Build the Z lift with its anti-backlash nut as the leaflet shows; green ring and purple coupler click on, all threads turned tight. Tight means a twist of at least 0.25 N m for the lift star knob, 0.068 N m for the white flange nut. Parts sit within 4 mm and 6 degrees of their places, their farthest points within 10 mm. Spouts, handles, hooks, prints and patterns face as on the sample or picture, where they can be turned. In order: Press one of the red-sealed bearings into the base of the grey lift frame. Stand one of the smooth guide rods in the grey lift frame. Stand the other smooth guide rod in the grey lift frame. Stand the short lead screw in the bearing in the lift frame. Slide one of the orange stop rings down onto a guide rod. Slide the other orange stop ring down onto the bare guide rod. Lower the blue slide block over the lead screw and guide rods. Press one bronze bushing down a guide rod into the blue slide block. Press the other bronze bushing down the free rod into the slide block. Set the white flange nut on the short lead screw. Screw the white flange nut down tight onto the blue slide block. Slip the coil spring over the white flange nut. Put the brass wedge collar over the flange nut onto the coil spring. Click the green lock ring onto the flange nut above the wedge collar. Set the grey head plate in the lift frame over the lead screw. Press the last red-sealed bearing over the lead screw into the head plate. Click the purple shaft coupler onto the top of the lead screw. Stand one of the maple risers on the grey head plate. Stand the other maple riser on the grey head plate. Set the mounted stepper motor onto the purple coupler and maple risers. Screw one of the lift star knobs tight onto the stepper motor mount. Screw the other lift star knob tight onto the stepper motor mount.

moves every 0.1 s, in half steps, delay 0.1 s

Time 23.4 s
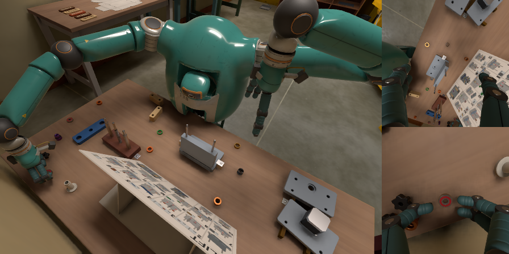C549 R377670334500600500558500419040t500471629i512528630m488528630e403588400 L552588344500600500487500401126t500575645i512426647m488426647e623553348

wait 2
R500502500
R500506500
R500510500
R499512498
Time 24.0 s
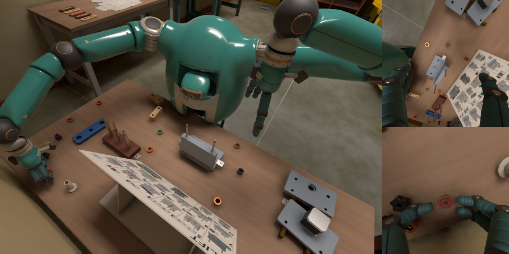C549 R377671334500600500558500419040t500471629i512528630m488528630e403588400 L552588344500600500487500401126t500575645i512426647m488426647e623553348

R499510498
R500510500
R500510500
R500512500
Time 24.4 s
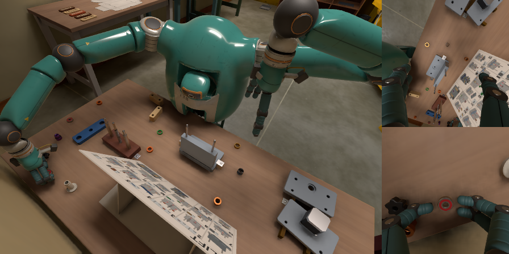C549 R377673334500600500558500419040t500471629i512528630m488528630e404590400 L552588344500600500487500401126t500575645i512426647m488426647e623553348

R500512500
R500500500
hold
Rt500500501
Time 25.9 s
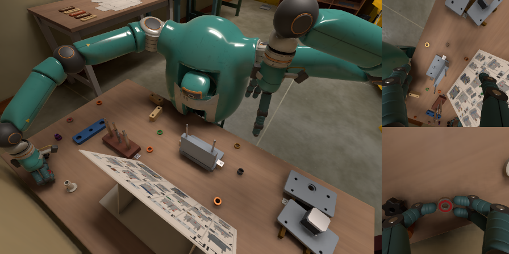C549 R377674333500600500558500419027t500476630i512521630m488521630e404591399 L552588344500600500487499401126t500575645i512426647m488426647e623553348

Rt500504500i500495500m500495500
R500500500t500499500i500501500m500495500
Rt500500499i500499500m500500499
Rt500502499i500498499m500499499
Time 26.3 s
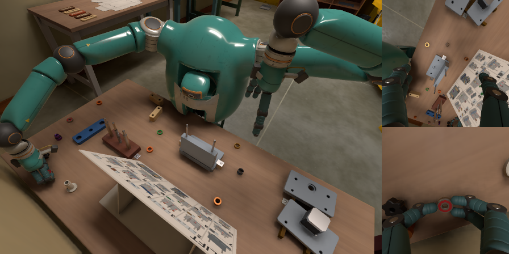C549 R377674333500600500559500419023t500477630i512518631m488516631e404590399 L552588344500600500487500401126t500575645i512426647m488426647e623553348

Rt500504499i500497499
Ri500497499m500498499
hold
Rm500497499
Ri500497499
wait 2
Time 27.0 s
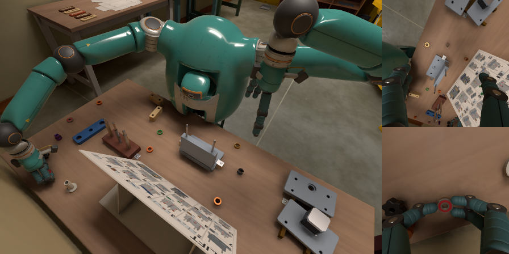C549 R377674333500600500558500419021t500478629i512517631m488516630e404590399 L552588344500600500487499401126t500575645i512426647m488426647e623553348

R500488500
R503470501500498500500
R519448506500492500500
R544434509502488499500
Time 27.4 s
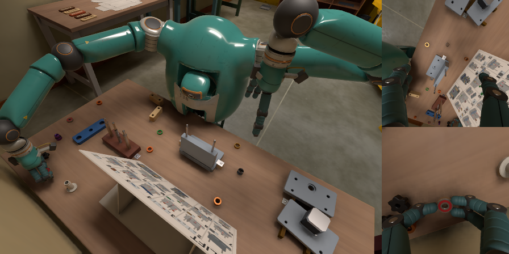C549 R378668334500600499561500420021t500478629i512517631m488516630e402586402 L552588344500600500487500401126t500575645i512426647m488426647e623553348

R565432514503484501500
R580436520500482500500
R586438519500482500500
R588438519502482499500t500504499i500496499
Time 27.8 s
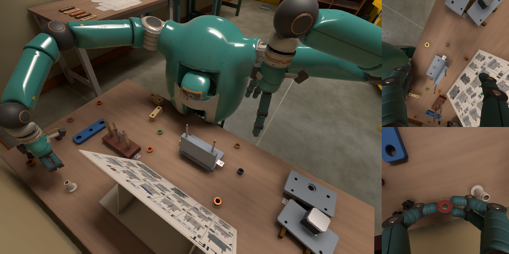C549 R392655337499600499569500428021t500478629i512517631m488516630e399575408 L553588344500600500487500401126t500575645i512426647m488426647e623553348

R590438520502482499500
R588440519502482499500t500504498m500497499
R586440519502482499500i500496498
R586438519501482497500t500504498
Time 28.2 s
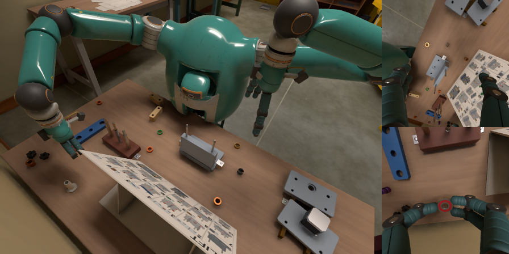C549 R414639341499600500579501439021t500479629i512517631m488516631e399564413 L552588344500600500487500401126t500575645i512426647m488426647e623553348

R586438519501482497500
R586440519502482499500e516462496
R574450515500484500500
R555462512500488500500
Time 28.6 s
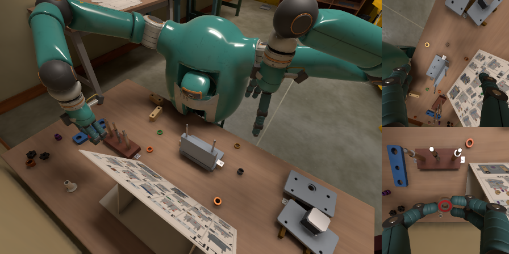C549 R432626345499600500587501450021t500479629i512517631m488516631e401556413 L553588344500600500487500401126t500575645i512426647m488426647e623553348

R534476506
R513492501502498499500
hold
hold
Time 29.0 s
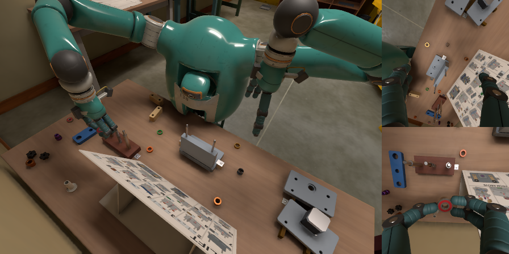C549 R437623346499600500588501453021t500479629i512517631m488516631e403555412 L552588344500600500487500401126t500575645i512426647m488426647e623553348

R498500501
B500501499
B499504497
B497508494
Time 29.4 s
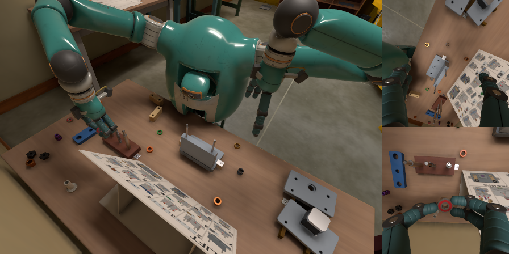C549 R437623346500600500588500452021t500479629i512517631m488516631e403555412 L552588343500600500486499401126t500575645i512426647m488426647e623553348

B496512490
B495516487
B494519485
B493522482
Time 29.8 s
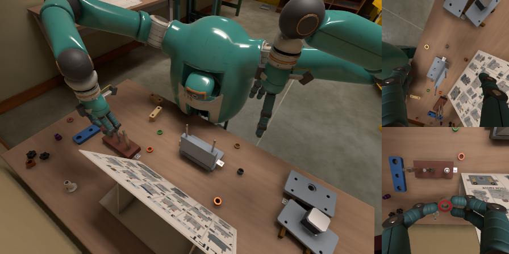C549 R440623349500600500586500450021t500479629i512517631m488516631e407555415 L555588342500600500483499401126t500575645i512426647m488426647e626553345

B493525479
B492528477
B491530476
B491532474
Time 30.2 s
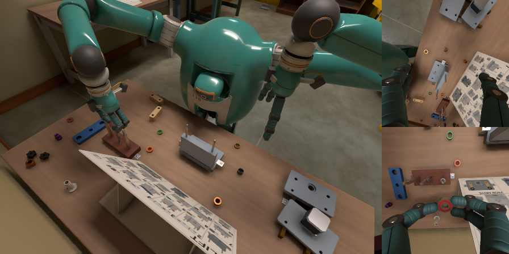C549 R447623354500600500582500443021t500479629i512517631m488516631e421555424 L562588339500600500476500403126t500575645i512426647m488426647e633553336

B490534472
B489536470
B489537470
B489538469
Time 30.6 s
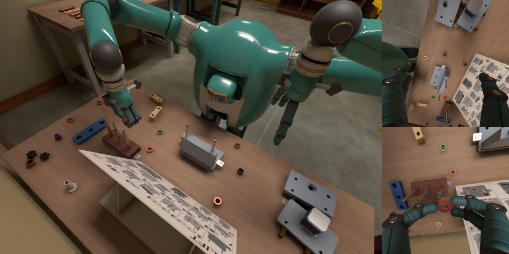C549 R456623361500600500577500436021t500479629i512517631m488516631e436555432 L569588335500600500467500405126t500575645i512426647m488426647e639553326

B489538469
B490538469
B490538469
B489537469
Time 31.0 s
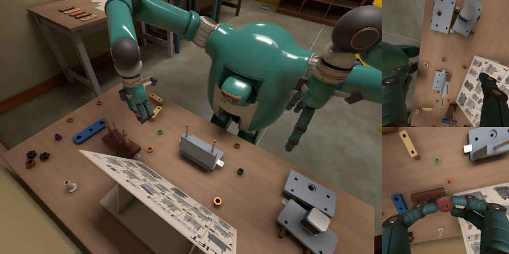C549 R466623365500600500571500430021t500479629i512517631m488516631e449555437 L576588331500600500459500409126t500575645i512426647m488426647e644553317

B489536471
B490534472
B491533473
B491530475
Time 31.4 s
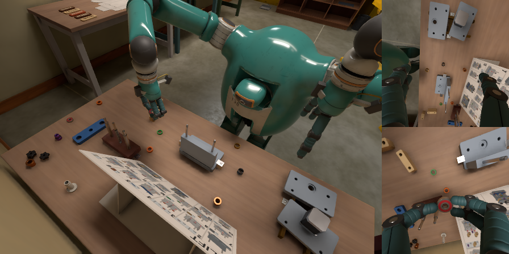C549 R477623370500600500564500423021t500479629i512517631m488516631e470555444 L583588324500600500450499413126t500575645i512426647m488426647e650553302

B492528477
B492526479
B493523482
B494519484
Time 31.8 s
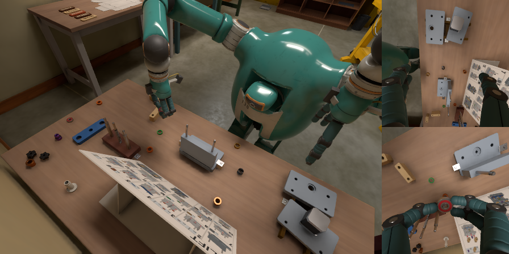C549 R484623372500600500559501419021t500479629i512517631m488516631e480555446 L587588320500600500445500416126t500575645i512426647m488426647e652553295

B495515487
B496512490
B498509493
B499505496
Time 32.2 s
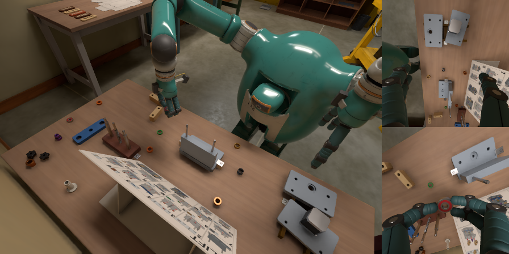C549 R488623374500600500556501417021t500479629i512517631m488516631e488555448 L590588318500600500442500418126t500575645i512426647m488426647e654553290

R499500499
hold
hold
hold
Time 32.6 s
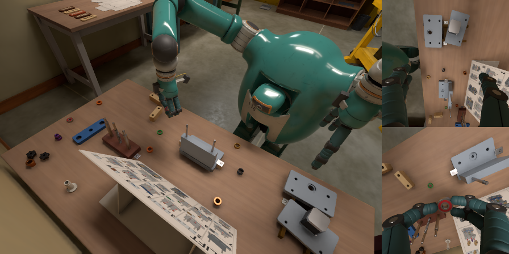C549 R488623374500600500556501417021t500479629i512517631m488516631e489555448 L590588318500600500442500419126t500575645i512426647m488426647e654553289

hold
R521486495500496500500
R542472489500492500500
R564466482500486500500
